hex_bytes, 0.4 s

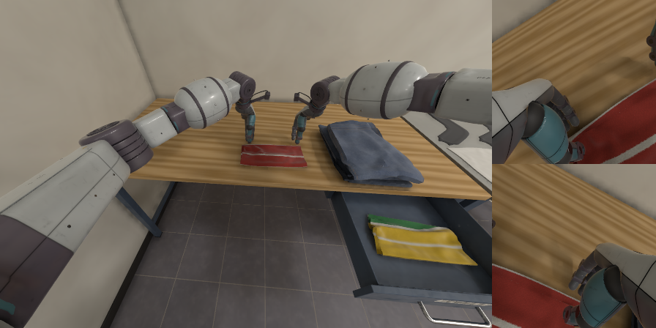R 245 474 650, -15 94 -31, 8 32 94, 30, tips 21 33 153, 30 83 154, 5 83 155. L 19 476 655, 3 90 -43, -7 -42 -90, 30, tips 21 -33 153, 30 -83 154, 6 -84 154. Base. Head 5 45. Camera 1328, 0 71 71, 100 0 0

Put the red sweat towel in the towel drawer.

81B86A7A97BB8057F6BDD8008008008008008008008008008117A57A884D800807BF1800800800800800800800800800800800800800800
